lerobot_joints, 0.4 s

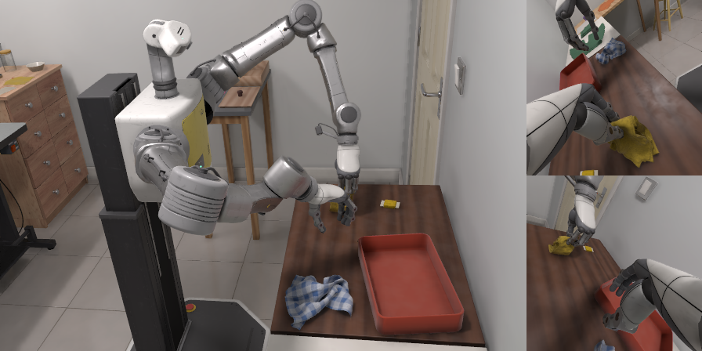R joints 86 82 -107 144 23 -40 80, 508 -170 932, 11 8 -99, 81 57 14, 43, tips 14 21 134, 25 81 135, 6 80 135, -11 81 131. L joints 116 46 -145 113 4 13 85, 534 97 870, -2 17 -99, -11 98 17, 3, tips 16 -38 136, 23 -57 136, 6 -57 136, -11 -51 131. Torso joints 651. Base. Camera 553 -1283 1681, -17 86 -47, 99 15 -8
{"right_j1.pos": 86.1, "right_j2.pos": 81.8, "right_j3.pos": -107.2, "right_j4.pos": 144.2, "right_j5.pos": 23.0, "right_j6.pos": -39.8, "right_j7.pos": 79.8, "right_grip.pos": 42, "right_thumb_x.pos": 13.7, "right_thumb_y.pos": 20.9, "right_thumb_z.pos": 133.8, "right_index_x.pos": 24.6, "right_index_y.pos": 80.6, "right_index_z.pos": 135.0, "right_middle_x.pos": 6.2, "right_middle_y.pos": 80.3, "right_middle_z.pos": 135.3, "right_ring_x.pos": -11.2, "right_ring_y.pos": 81.0, "right_ring_z.pos": 131.4, "left_j1.pos": 116.5, "left_j2.pos": 46.4, "left_j3.pos": -145.4, "left_j4.pos": 112.5, "left_j5.pos": 4.2, "left_j6.pos": 13.0, "left_j7.pos": 85.3, "left_grip.pos": 3, "left_thumb_x.pos": 16.3, "left_thumb_y.pos": -38.0, "left_thumb_z.pos": 135.7, "left_index_x.pos": 23.4, "left_index_y.pos": -56.9, "left_index_z.pos": 136.4, "left_middle_x.pos": 5.9, "left_middle_y.pos": -57.4, "left_middle_z.pos": 136.3, "left_ring_x.pos": -11.1, "left_ring_y.pos": -51.5, "left_ring_z.pos": 131.3, "t1.pos": 651.1, "forward.pos": 0.0, "left.pos": 0.0, "turn_left.pos": 0.0}

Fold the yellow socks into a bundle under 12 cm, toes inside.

{"right_j1.pos": 86.0, "right_j2.pos": 81.9, "right_j3.pos": -107.2, "right_j4.pos": 144.3, "right_j5.pos": 23.0, "right_j6.pos": -39.8, "right_j7.pos": 79.9, "right_grip.pos": 42, "right_thumb_x.pos": 14.1, "right_thumb_y.pos": 20.9, "right_thumb_z.pos": 133.7, "right_index_x.pos": 24.6, "right_index_y.pos": 80.1, "right_index_z.pos": 135.0, "right_middle_x.pos": 6.2, "right_middle_y.pos": 80.6, "right_middle_z.pos": 135.4, "right_ring_x.pos": -11.2, "right_ring_y.pos": 81.0, "right_ring_z.pos": 131.4, "left_j1.pos": 115.5, "left_j2.pos": 36.2, "left_j3.pos": -144.4, "left_j4.pos": 108.8, "left_j5.pos": 7.5, "left_j6.pos": 10.1, "left_j7.pos": 88.9, "left_grip.pos": 0, "left_thumb_x.pos": 20.2, "left_thumb_y.pos": -67.2, "left_thumb_z.pos": 123.9, "left_index_x.pos": 21.1, "left_index_y.pos": -39.4, "left_index_z.pos": 129.0, "left_middle_x.pos": 5.7, "left_middle_y.pos": -48.5, "left_middle_z.pos": 132.1, "left_ring_x.pos": -11.1, "left_ring_y.pos": -51.2, "left_ring_z.pos": 130.8, "t1.pos": 651.1, "forward.pos": 0.0, "left.pos": 0.1, "turn_left.pos": 0.0}
